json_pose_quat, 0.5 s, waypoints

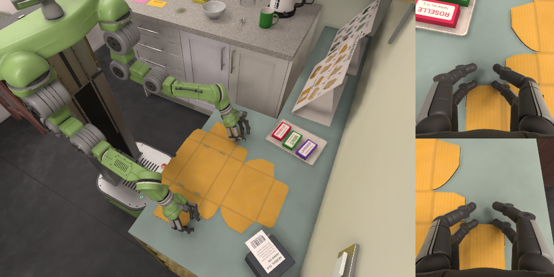R 645 -246 25, 56 -1 -83, -1 -100 0, 28, tips 18 -22 147, 18 22 147, -18 22 146, -18 -21 146. L 651 220 25, 56 -1 -83, -1 -100 0, 28, tips 18 22 147, 18 -22 146, -18 -22 146, -18 22 147. Base. Camera 875 -464 976, -31 50 -81, 88 48 -4
{"right": {"position": [0.645, -0.246, 0.025], "rotation": [0.002, 0.957, -0.006, 0.290], "gripper": 0.028, "thumb": [0.018, -0.022, 0.147], "index": [0.018, 0.022, 0.147], "middle": [-0.018, 0.022, 0.146], "ring": [-0.018, -0.021, 0.146]}, "left": {"position": [0.651, 0.220, 0.025], "rotation": [0.002, 0.956, -0.006, 0.294], "gripper": 0.028, "thumb": [0.018, 0.022, 0.147], "index": [0.018, -0.022, 0.146], "middle": [-0.018, -0.022, 0.146], "ring": [-0.018, 0.022, 0.147]}, "base": [0.000, 0.000, 0.000]}

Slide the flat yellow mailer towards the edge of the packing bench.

{"right": {"position": [0.635, -0.246, 0.023], "rotation": [0.004, 0.958, -0.004, 0.285], "thumb": [0.018, -0.022, 0.146], "index": [0.018, 0.022, 0.146], "middle": [-0.018, 0.024, 0.147], "ring": [-0.018, -0.024, 0.147]}, "left": {"position": [0.641, 0.221, 0.023], "rotation": [0.001, 0.957, -0.007, 0.289], "index": [0.018, -0.022, 0.147], "middle": [-0.018, -0.023, 0.148]}, "base": [-0.068, 0.000, 0.000]}
